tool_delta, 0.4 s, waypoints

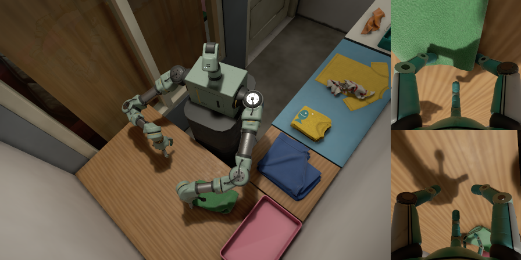R -401 1325 566, -1 100 0, 97 1 -22, 68, tips 0 -42 147, 36 21 147, -36 21 147. L -255 1398 288, -6 100 8, 14 9 -99, 79, tips 0 47 147, 42 -25 146, -41 -23 147. Base. Camera 2204, -14 88 45, 99 16 0

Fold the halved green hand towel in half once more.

R500500500500500500501t500500500i500500500m500500500 L506497501500500500486t500492500i494504500m507504500 B500500500
